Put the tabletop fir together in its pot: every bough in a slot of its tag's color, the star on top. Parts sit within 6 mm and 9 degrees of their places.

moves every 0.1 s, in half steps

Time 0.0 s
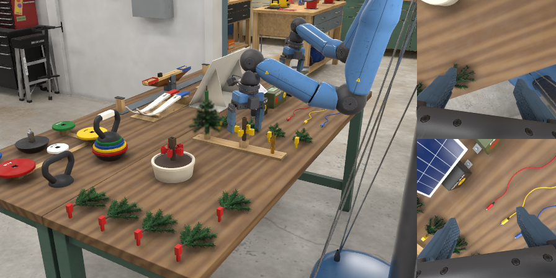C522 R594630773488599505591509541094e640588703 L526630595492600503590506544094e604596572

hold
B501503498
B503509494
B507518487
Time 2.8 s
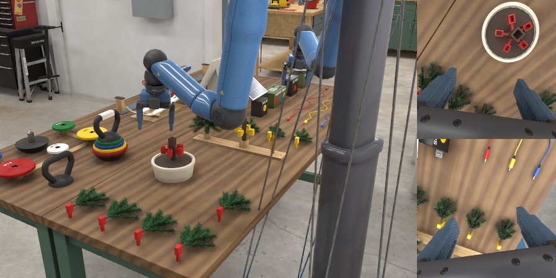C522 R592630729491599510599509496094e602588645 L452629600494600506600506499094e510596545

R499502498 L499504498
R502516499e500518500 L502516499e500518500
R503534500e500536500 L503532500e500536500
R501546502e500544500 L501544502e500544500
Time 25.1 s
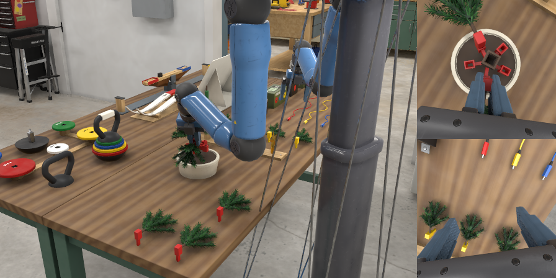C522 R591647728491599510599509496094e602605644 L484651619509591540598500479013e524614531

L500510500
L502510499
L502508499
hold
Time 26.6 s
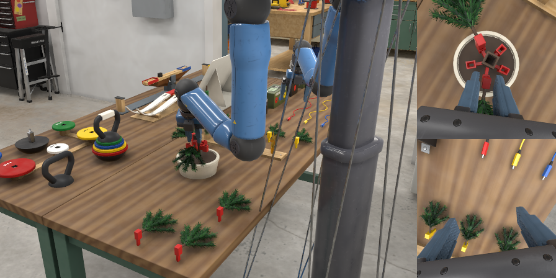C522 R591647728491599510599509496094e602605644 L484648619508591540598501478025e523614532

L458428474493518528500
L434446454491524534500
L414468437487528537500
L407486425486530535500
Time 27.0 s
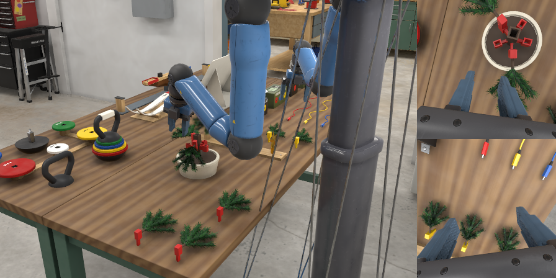C522 R591647728491599510599509496094e602605644 L467636607489594533587525458040e522614534

L411500419485530533500
L414512417481530534500
L418520416479530533500
L430528425480526527500
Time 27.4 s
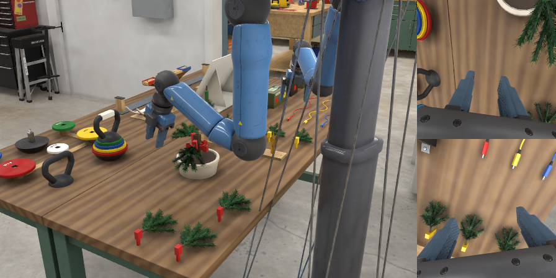C522 R591647728491599510599509496094e602605644 L451638591475593526570536438040e524614532

L443530440482522523500
L461524457486516515500
L477516472492510509500
L489508488496504505500
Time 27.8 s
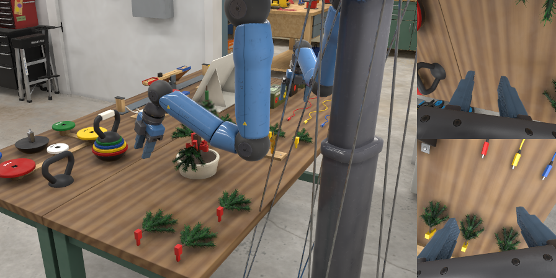C522 R591647728491599510599509496094e602605644 L441643581467592520556536426040e526614532

L498502497
hold
hold
hold
B497496505
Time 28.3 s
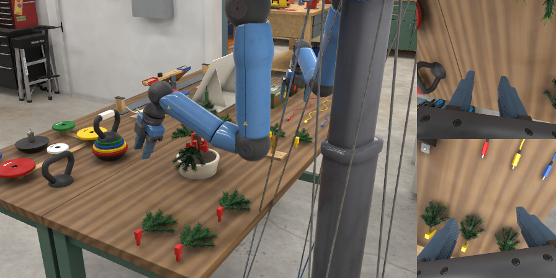C522 R591647728491599510599509496094e602605644 L441643581466592520556537426040e527614531

B491490513
B484483521
B478477528
B474472535
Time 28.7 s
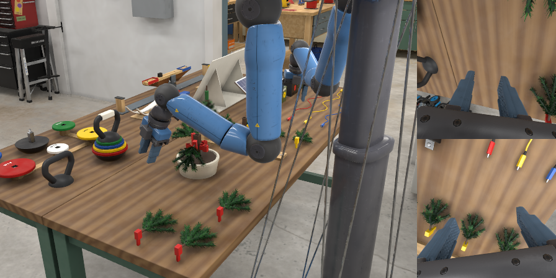C522 R589647729491599509600509502094e605605645 L448644572465592518561536429040e537614528

B472468539
B470466542
B470466542
B472468541
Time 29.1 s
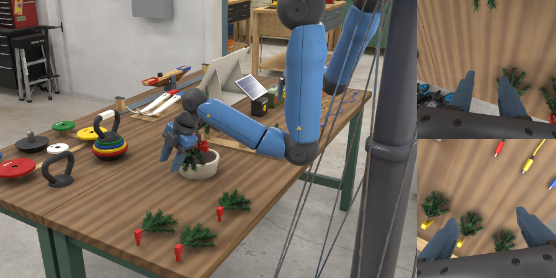C522 R588646729489599508599509513094e613605648 L465643558463592514568537437040e561614523

B474470538
B477474533
B482480526
B487486518
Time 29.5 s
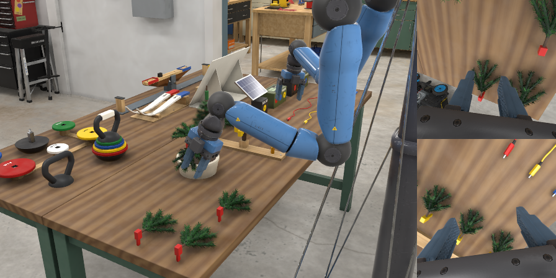C522 R586647729488599507596510525094e619605652 L484643545462592509575537445040e580614522

B493493509
hold
hold
hold
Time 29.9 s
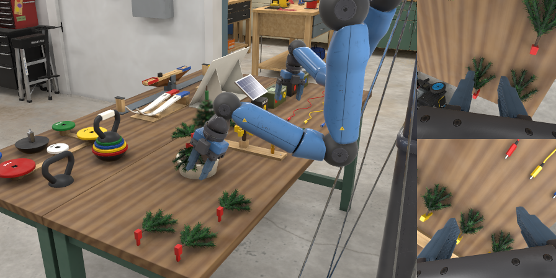C522 R585647729489599507596509526094e620605652 L486643543462592509576537446040e583614522

hold
hold
hold
hold
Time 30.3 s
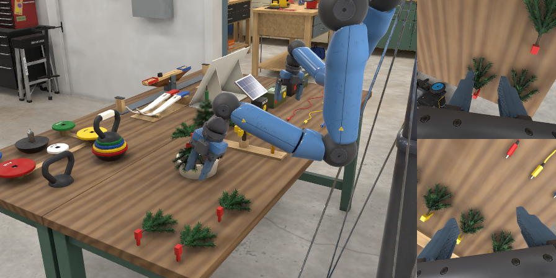C522 R585647729488599507596509526094e620605652 L486643543462592509576537446040e583614522

hold
hold
L497504491494514500500
L495506480486528503500
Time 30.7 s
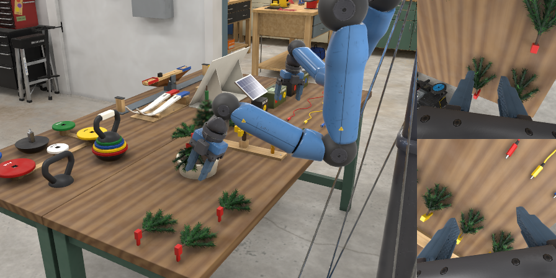C522 R584647729489599507596509526094e620605652 L486644542462592509573536442040e583614522

L493508468478542503500
L493510460470554504500
L490512457467560503500
L489514455466564501500
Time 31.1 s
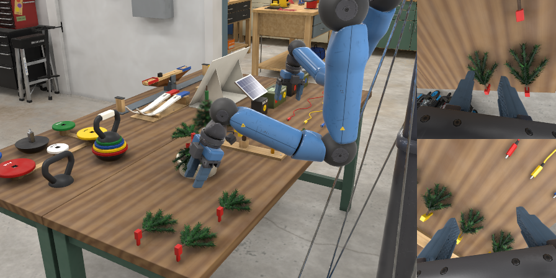C522 R585647729488599507596509526094e620605652 L484646534462592504544522413040e582614522

L489514455465564502500
L491514455465564502500
L491514455466566501500
L490514457466566499500
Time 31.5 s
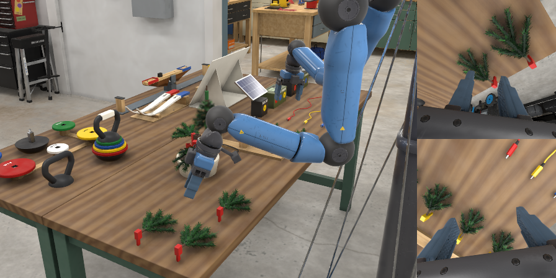C522 R585647729489599507596509526094e620605652 L482649524462593499496497400040e581614523

L490514457465564497500
L489512455465564495500
L489512455464564493500
L489512455466564493500
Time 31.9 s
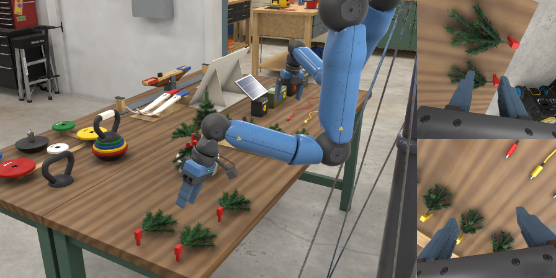C522 R585647729489599507596509526094e620605652 L479652514463593493448473419040e579614523

L489514455465562491500
L489512455465562489500
L489512455463562485500
L490514457464562483500
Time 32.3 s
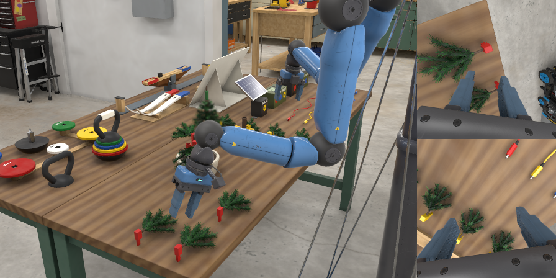C522 R585647729489599507596509526094e620605652 L477655505466593486419463455040e574614523

L488514458466562480500
L489516461465560478500
L492522465466560476500
L494526470468558475500
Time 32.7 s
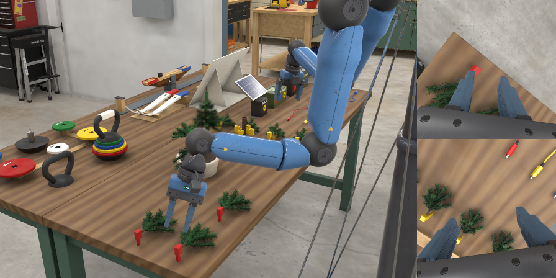C522 R585647729489599507596509526094e620605652 L474660495473593475404476513040e569614522

L495528479473552476500
L495528487475542477500
L498524494483530482500
L499516498490518489500
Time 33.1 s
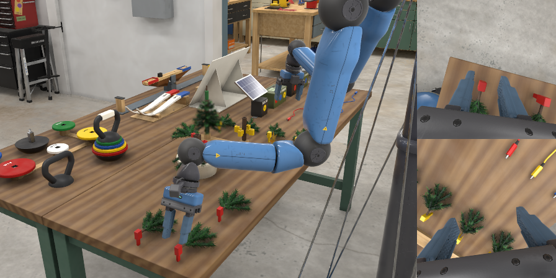C522 R585647729489599507596509526094e620605652 L473666492479592466412497547040e565614521

L502508499494508496500
hold
hold
hold
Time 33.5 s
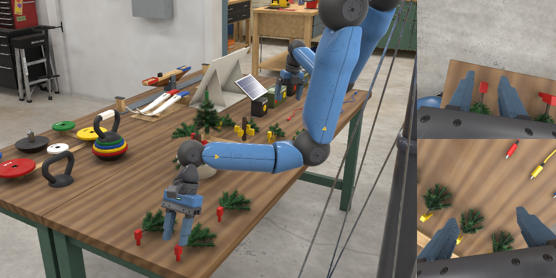C522 R585647729489599507596509526094e620605652 L473667492480591464413500550040e565614522

hold
L504512505502502499500
L505526509
L508532510
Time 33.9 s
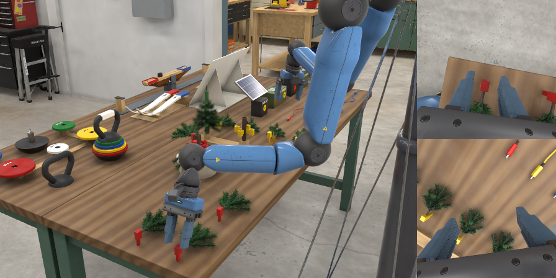C522 R585647729489599507596509526094e620605652 L474670493480592465414500551040e566614522

L508532510500502500485
L504530507
L501524502501500502460
L500512500
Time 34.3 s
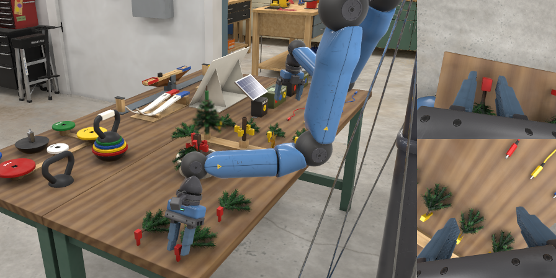C522 R585647729489599507596509526094e620605652 L475676494479591465414500551033e566614522

L500502500500500500500
L500500500
hold
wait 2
L500496500
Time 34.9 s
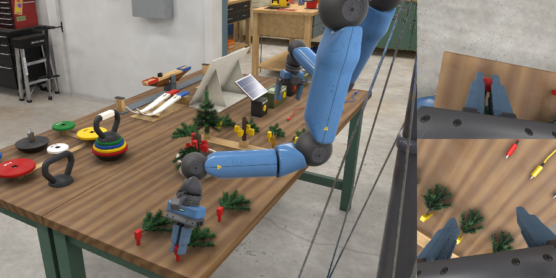C522 R585647729489599507596509526094e620605652 L475677494479591465414500551013e566614522

L500490500500502500500
L501470504500508500500
L503448514503518501500
L506436549505534502500
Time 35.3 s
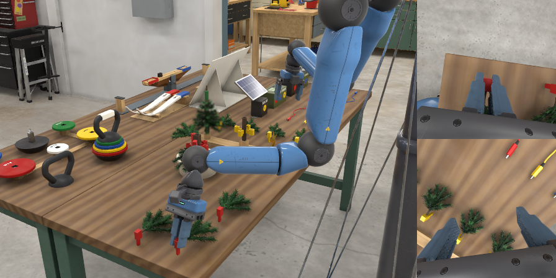C522 R585647729489599507596509526094e620605652 L475672495477592467417499555013e569614522

L512436585505548502500
L521440605503550501500
L524446614503546501500
L525450616503542501500
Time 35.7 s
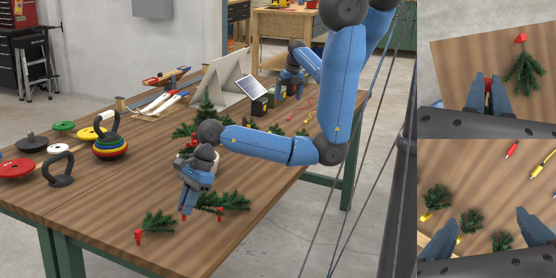C522 R585647729489599507596509526094e620605652 L479657517465592480443496582013e578614523

L524450614502538499500
L527450616502536499500
L527450616502538499500
L527450617501538497500
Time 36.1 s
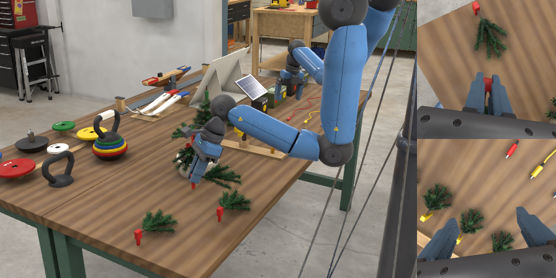C522 R585647729489599507596509526094e620605652 L485645543461592491470496595013e580614522

L527450617501536497500
L525454618502536499500
L524460621504536501500
L523466623504536499500
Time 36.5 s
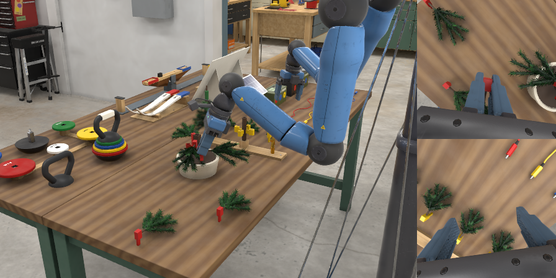C522 R585647729489599507596509526094e620605652 L491635569460592503497495600013e574614525

L520472626502536499500
L515484630503536501500
L511496631503536501500
L506512629501536502500
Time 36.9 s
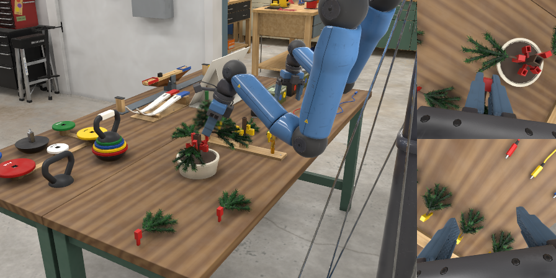C522 R585647729489599507596509526094e620605652 L495631597462591514524495597013e565613535

L500526625499534503500
L494538606496532501500
L489544584494528502500
L490542550497518503500
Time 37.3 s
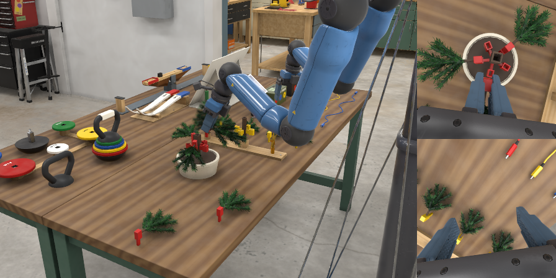C522 R585647729489599507596509526094e620605652 L494638618465592520545498589013e559609547

L494532521499508503500
L498518505
hold
L500500500
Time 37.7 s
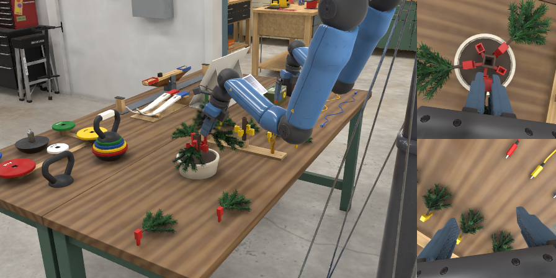C522 R585647729489599507596509526094e620605652 L493644623465591521550500587013e559609548

hold
hold
L500502500497500499500
L500506500
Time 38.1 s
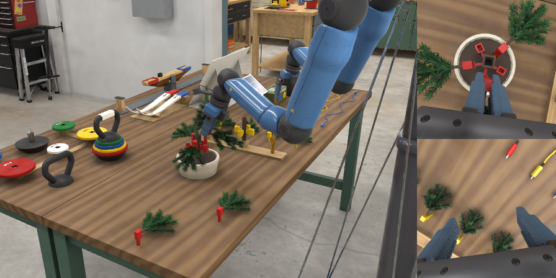C522 R585647729489599507596509526094e620605652 L493644623465592520550500587013e559609548

L500508500
L500510500500502500500
L500512500
L499512498
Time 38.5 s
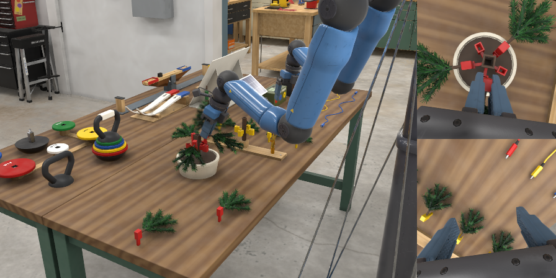C522 R585647729489599507596509526094e620605652 L493646623465592520551500586013e559609548

L499510498
L500508500
L500508500
L502510499
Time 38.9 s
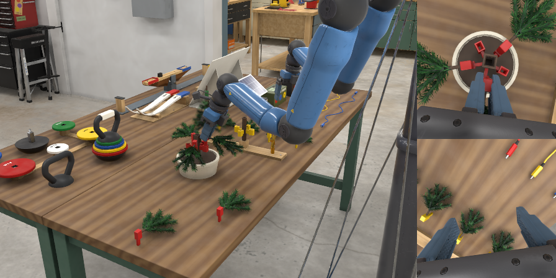C522 R585647729489599507596509526094e620605652 L492649623466592520551500586013e559609548

L502512499
L500512500
L498510501
L500510500
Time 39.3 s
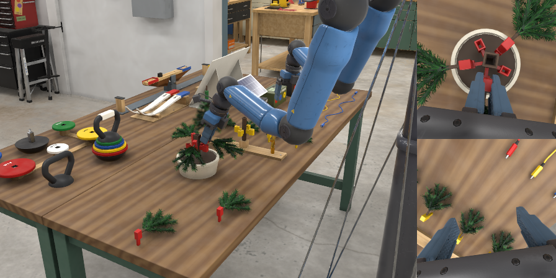C522 R585647729489599507596509526094e620605652 L493651623466592520551500586013e559609547

L500508500
L500510500
L500508500
hold
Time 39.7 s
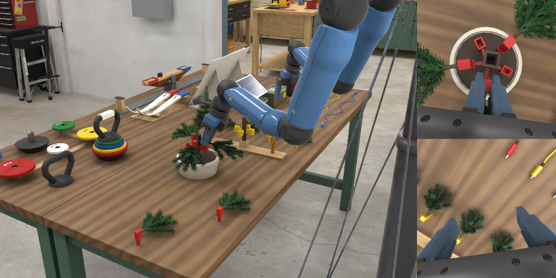C522 R585647729489599507596509526094e620605652 L493653623465592520551500586013e559609547

hold
L500502500500500500512
hold
hold
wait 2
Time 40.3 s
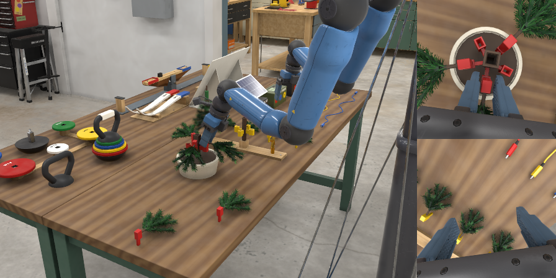C522 R585647729489599507596509526094e620605652 L493654623465592520551500586025e559610547

hold
L500484500
L500458500
L505440484507486496515
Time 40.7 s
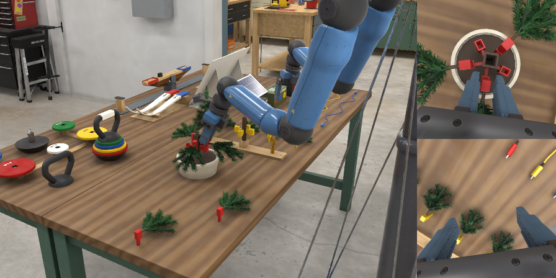C522 R585647729489599507596509526094e620605652 L493649623465592520551500586025e559609547

L510430454518464490500
L516442423524452483500
L521466395525448479500
L525492382522448478500
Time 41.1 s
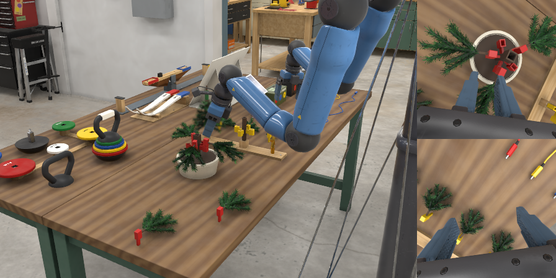C522 R585647729489599507596509526094e620605652 L496637608469592524519481596036e564612537

L526514379521448476500
L523530382521448474500
L523542387518448471500
L519550390514448468500
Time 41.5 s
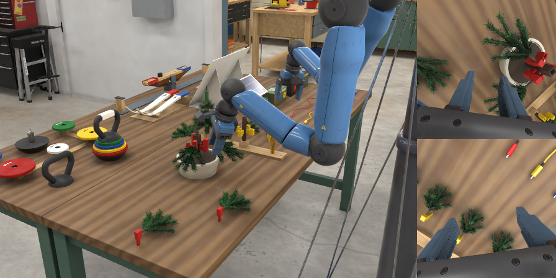C522 R585647729488599507596509526094e620605652 L501643581477593528476467591040e577614523

L513556390510450463500
L509558391507450459500
L507558392503450454500
L506558401501454453500
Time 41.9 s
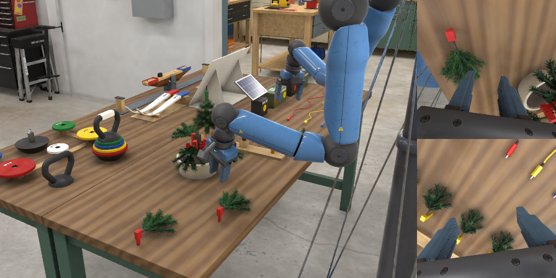C522 R585647729488599507596509526094e620605652 L504656557496596529434475571040e583614521

L506556418499460454500
L505548439497468461500
L503532465495480474500
L503518484497490486500
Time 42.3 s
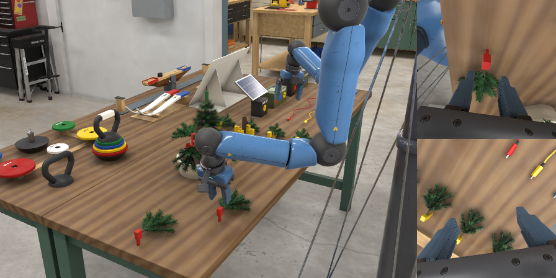C522 R585647729489599507596509526094e620605652 L505666543516594530415498552040e576614523

L502506495498496494500
hold
hold
hold
